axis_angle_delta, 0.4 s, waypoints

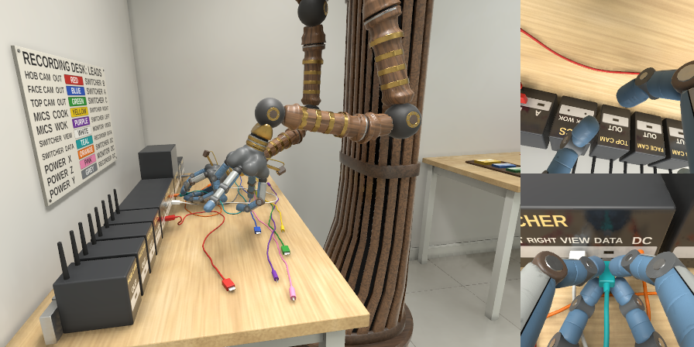R 660 -40 60, 92 0 -40, -28 -71 -65, 15, tips 0 -17 179, 17 -1 178, 0 17 179, -18 0 179. L 503 332 129, 42 0 -91, -78 50 -37, 33, tips 0 26 163, 146 0 158, 0 -26 163, -144 0 160. Base. Camera 535 1170 436, -14 -96 -25, -99 15 -3

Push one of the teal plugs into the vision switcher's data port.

right position: 0.7 -0.2 -0.2; rotation: -0.33 -0.94 -0.02 1.5; gripper: 0.1; thumb: 0.0 0.7 -0.3; index: -0.8 0.1 -0.4; middle: 0.0 -0.9 -0.5; ring: 1.0 0.0 -0.5
left position: 0.1 0.0 0.0; gripper: 3.3; thumb: 0.0 0.0 0.0; index: 0.0 0.0 0.0; middle: 0.0 0.0 0.0; ring: -0.2 0.0 -0.2
